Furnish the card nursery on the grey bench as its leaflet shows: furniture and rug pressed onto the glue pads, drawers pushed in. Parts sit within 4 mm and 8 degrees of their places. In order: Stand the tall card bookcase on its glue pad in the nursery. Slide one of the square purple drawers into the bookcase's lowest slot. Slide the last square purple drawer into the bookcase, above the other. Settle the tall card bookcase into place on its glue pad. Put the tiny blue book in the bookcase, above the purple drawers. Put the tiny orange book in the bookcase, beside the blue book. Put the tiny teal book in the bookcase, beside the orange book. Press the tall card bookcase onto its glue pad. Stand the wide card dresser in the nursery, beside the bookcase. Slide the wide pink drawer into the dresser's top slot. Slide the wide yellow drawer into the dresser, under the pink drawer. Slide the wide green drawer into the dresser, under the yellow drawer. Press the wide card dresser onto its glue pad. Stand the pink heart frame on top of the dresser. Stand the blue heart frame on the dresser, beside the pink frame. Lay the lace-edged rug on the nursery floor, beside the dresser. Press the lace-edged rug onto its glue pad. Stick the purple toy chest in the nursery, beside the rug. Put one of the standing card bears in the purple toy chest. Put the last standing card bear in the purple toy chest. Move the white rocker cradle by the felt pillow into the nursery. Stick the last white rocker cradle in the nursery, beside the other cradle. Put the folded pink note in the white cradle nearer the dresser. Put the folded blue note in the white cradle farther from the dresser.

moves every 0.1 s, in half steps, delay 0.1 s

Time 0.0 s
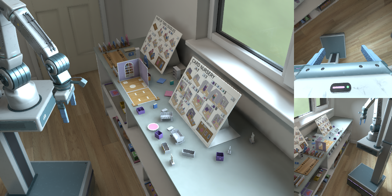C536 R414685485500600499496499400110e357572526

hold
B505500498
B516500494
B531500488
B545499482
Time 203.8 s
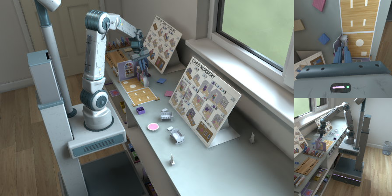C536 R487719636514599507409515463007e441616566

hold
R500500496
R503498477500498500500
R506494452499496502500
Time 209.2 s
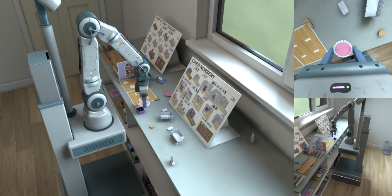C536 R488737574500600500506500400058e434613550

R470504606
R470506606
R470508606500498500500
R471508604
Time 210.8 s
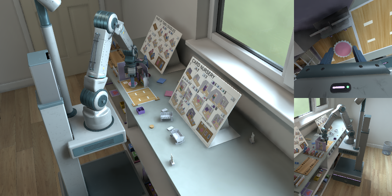C536 R469745637500600500507500400058e448622581

R500522500500498504500
R500524500
R500516500
R498508499
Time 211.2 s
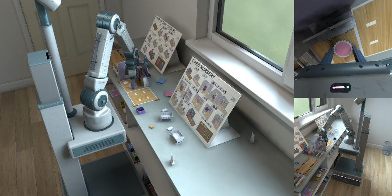C536 R469750637498600500508500400058e451624583

hold
hold
hold
R503500499502500501510
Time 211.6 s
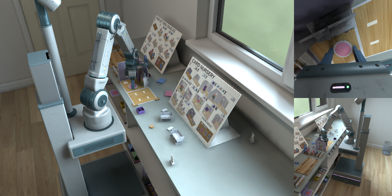C536 R469750637498600500508500400058e451624583

hold
R500500500
hold
R500494500
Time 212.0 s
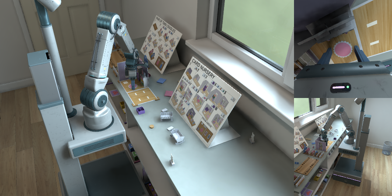C536 R469750637498600501508501400068e451624583

R500482500
R500478500
hold
hold
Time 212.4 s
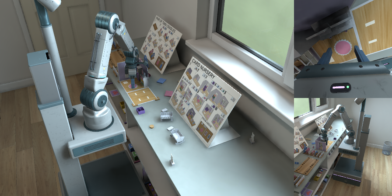C536 R469747637498600501508501400068e450623581

R500500500498500499460
R498500499498500499460
R498500499500500500460
R501500498500500500474
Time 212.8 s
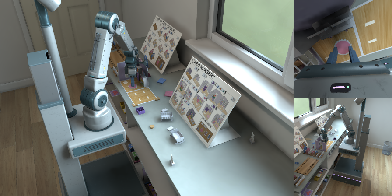C536 R469747637498600500508501400024e449623581

hold
hold
hold
R499508502
R497514501499500497500
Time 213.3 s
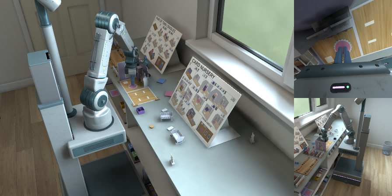C536 R469747637498600500508500400004e450623582

R498516499
R500512500
Re510502503
hold
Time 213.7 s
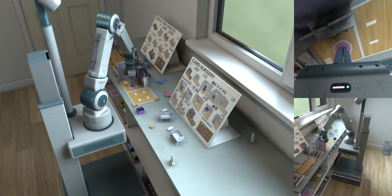C536 R469750637499600500508500400004e450624583

R500504500
hold
R500502500
R500494500
R500482500
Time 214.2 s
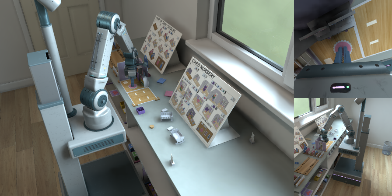C536 R469750637499600500508500400004e450623583

R500468500
R500462500
R500466500
R500474500
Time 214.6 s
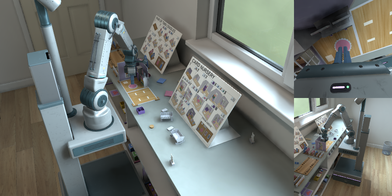C536 R469742637499600500508500400004e448621579

R500486500
R500494500
hold
hold
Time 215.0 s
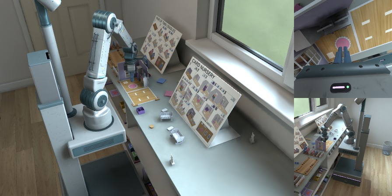C536 R469740637499600500508500400004e447620577

R502480501
R502460501
R500452500
R500460500
